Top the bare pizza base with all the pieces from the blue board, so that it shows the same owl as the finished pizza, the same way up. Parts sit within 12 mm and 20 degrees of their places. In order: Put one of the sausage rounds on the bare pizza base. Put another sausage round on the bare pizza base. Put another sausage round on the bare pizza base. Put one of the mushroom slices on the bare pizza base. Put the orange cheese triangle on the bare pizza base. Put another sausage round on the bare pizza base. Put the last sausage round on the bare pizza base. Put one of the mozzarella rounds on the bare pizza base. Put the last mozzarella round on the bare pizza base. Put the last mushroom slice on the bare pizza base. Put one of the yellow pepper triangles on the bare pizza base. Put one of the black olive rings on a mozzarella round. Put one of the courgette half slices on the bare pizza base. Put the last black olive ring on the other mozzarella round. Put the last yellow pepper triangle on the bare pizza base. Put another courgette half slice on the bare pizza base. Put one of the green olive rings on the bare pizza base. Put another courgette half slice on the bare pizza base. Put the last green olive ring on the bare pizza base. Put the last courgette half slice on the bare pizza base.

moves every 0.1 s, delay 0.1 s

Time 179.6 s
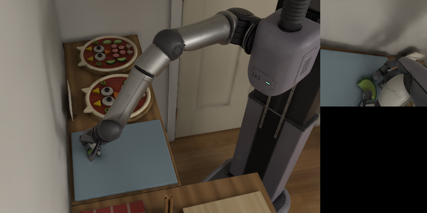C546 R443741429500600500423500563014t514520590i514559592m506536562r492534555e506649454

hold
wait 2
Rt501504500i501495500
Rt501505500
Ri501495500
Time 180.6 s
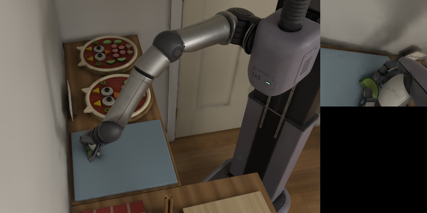C546 R443741429500600500423500563009t514523590i515553591m506536562r492534555e506650454

R502497500t500505498i501495498r500500497
R502495500m500500497
R501491500t500505499i500494499r500500498
R501487502m500500497r500500498e504488499
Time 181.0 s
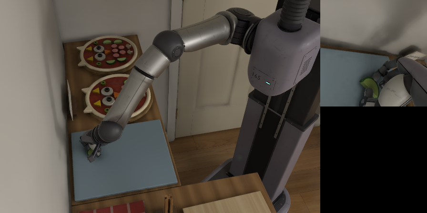C546 R443740429500600500423500563008t514524590i515553591m506536558r492534552e506649454

R503483511500502500500i501494498r500500498e502481503
R505480522500505500500e502473508
R509478541500510500500m500500497r500500498e500465516
R511479558500513500500e500461521
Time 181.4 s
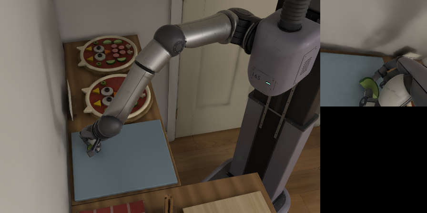C546 R444734435500600500426500567008t514524590i515553592m506536555r492534550e507641456

R513484571500516500500
R514490577500518500500t501505498m500501499r500501499
R515495579500519500500
R515498579501519500500
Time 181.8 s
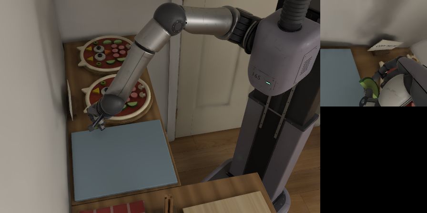C546 R448730457499600499438500578008t514524590i515553592m506537553r492534548e506629465

R515499579501518500500r500501499e496485527
R515499578501518499500e496488527
R515499578500518499500e496490528
R515499577500518500500
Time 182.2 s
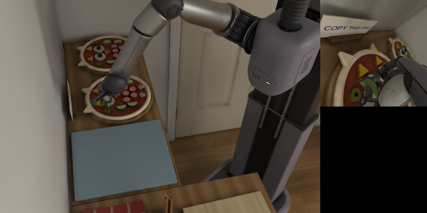C546 R452730487500600500458500591008t515524590i515553592m506537553r492536547e505624475

R514501572500517500500
R512503563501515500500
R510507548501511500500
R506511533501508500500
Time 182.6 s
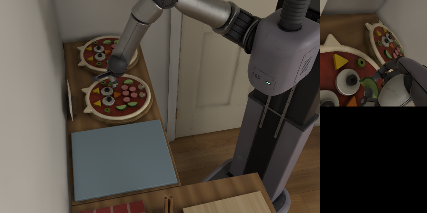C546 R456731507500600500474500597008t515524590i515553592m506537553r492536547e503624484

R504513518
R502513507
R501512501
R501511499
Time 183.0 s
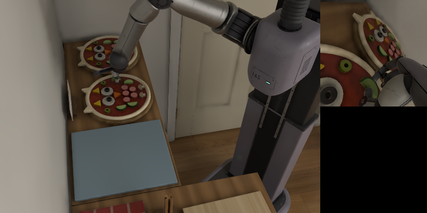C546 R457735514500600500479500598008t515524590i515553592m506537553r492536547e500627485

R501509499
R501507500
hold
hold
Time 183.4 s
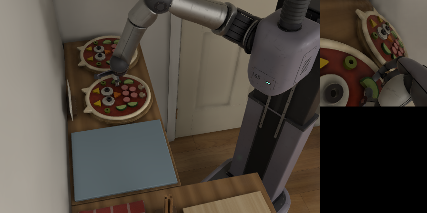C546 R457739514500600500479500598008t515524590i515553592m506537553r492536547e499630485

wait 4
R501500499
hold
hold
R501499499
